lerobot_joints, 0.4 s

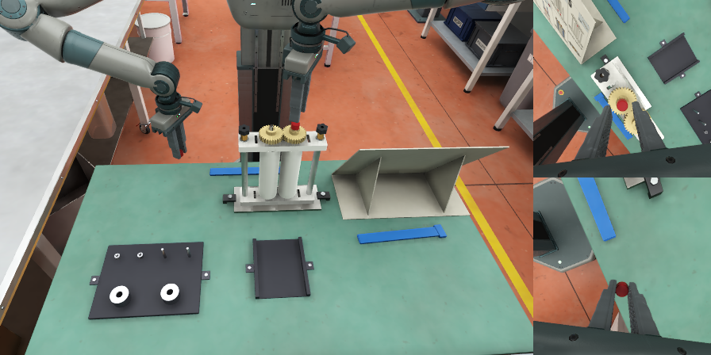R joints 69 63 -118 137 -135 68 26, 318 -305 854, 0 0 -100, 87 -50 0, 20. L joints 101 21 -101 124 -86 78 -14, 446 28 1101, 0 0 -100, 90 -45 0, 36. Torso joints 841. Base. Camera 1111 -111 1602, -67 7 -74, 7 100 4
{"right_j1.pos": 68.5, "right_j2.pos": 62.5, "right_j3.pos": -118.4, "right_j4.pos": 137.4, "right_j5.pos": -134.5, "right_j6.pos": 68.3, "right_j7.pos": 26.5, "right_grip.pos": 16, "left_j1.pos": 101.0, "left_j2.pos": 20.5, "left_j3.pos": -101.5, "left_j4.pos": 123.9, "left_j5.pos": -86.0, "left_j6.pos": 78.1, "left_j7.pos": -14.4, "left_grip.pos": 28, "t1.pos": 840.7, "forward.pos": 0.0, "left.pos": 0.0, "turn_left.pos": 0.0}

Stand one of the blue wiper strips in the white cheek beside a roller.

{"right_j1.pos": 77.5, "right_j2.pos": 53.5, "right_j3.pos": -111.5, "right_j4.pos": 141.4, "right_j5.pos": -119.8, "right_j6.pos": 77.2, "right_j7.pos": 32.8, "right_grip.pos": 0, "left_j1.pos": 103.3, "left_j2.pos": 25.3, "left_j3.pos": -101.3, "left_j4.pos": 124.2, "left_j5.pos": -83.3, "left_j6.pos": 79.4, "left_j7.pos": -0.8, "left_grip.pos": 28, "t1.pos": 840.5, "forward.pos": 0.0, "left.pos": 0.0, "turn_left.pos": 0.0}
